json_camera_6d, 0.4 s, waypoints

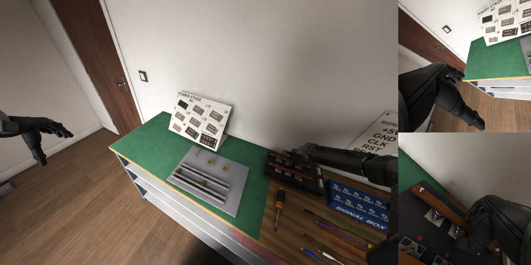R 504 161 740, 1 76 65, 51 -56 65, 10, tips 14 23 91, 15 54 92, 5 36 58, -9 35 51, -18 33 46. L -377 38 351, 0 76 65, 13 64 -75, 81, tips 13 10 103, 18 -89 104, 3 -90 105, -11 -90 102, -24 -88 86. Base. Camera 661, 0 -76 -65
{"right": {"position": [0.504, 0.161, 0.740], "rotation": [-0.862, -0.324, 0.389, 0.506, -0.563, 0.653], "gripper": 0.010, "thumb": [0.014, 0.023, 0.091], "index": [0.015, 0.054, 0.092], "middle": [0.005, 0.036, 0.058], "ring": [-0.009, 0.035, 0.051], "little": [-0.018, 0.033, 0.046]}, "left": {"position": [-0.377, 0.038, 0.351], "rotation": [0.992, -0.084, 0.098, 0.129, 0.643, -0.755], "gripper": 0.081, "thumb": [0.013, 0.010, 0.103], "index": [0.018, -0.089, 0.104], "middle": [0.003, -0.090, 0.105], "ring": [-0.011, -0.090, 0.102], "little": [-0.024, -0.088, 0.086]}, "base": [0.000, 0.000, 0.000]}

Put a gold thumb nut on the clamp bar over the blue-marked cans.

{"right": {"position": [0.504, 0.156, 0.736], "rotation": [-0.862, -0.324, 0.389, 0.506, -0.563, 0.653], "gripper": 0.010, "thumb": [0.014, 0.024, 0.091], "index": [0.015, 0.055, 0.092], "middle": [0.005, 0.037, 0.062], "ring": [-0.009, 0.035, 0.054], "little": [-0.018, 0.034, 0.047]}, "left": {"position": [-0.376, 0.038, 0.350], "rotation": [0.992, -0.084, 0.098, 0.129, 0.644, -0.754], "gripper": 0.081, "thumb": [0.013, 0.010, 0.103], "index": [0.018, -0.089, 0.104], "middle": [0.003, -0.090, 0.105], "ring": [-0.011, -0.090, 0.102], "little": [-0.024, -0.088, 0.086]}, "base": [0.000, 0.000, 0.000]}
